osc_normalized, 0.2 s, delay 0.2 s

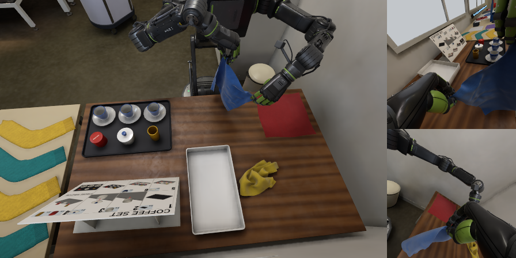R 439 -57 309, 2 14 -99, 13 98 14, 0, tips 16 43 123, 21 55 126, 4 52 124, -12 49 122, -28 51 109. L 567 56 206, -21 -28 -94, -73 69 -4, 0, tips 15 -44 123, 22 -54 126, 4 -50 124, -13 -47 122, -28 -49 110. Base. Camera 987 -245 802, -44 5 -90, 9 100 1

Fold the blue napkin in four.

[0.001, 0.001, -0.028, -0.025, 0.012, 0.015, 1.00, 0.000, 0.000, 0.000, 0.000, 0.000, 0.000, 0.000, 0.000, 0.000, 0.000, 0.000, 0.000, 0.000, 0.000, 0.000, 0.033, 0.021, 0.071, 0.064, -0.091, -0.014, 1.00, 0.000, 0.000, 0.000, 0.000, 0.000, 0.000, 0.000, 0.000, 0.000, 0.000, 0.000, 0.000, 0.000, 0.000, 0.000, 0.000, 0.000, 0.000]
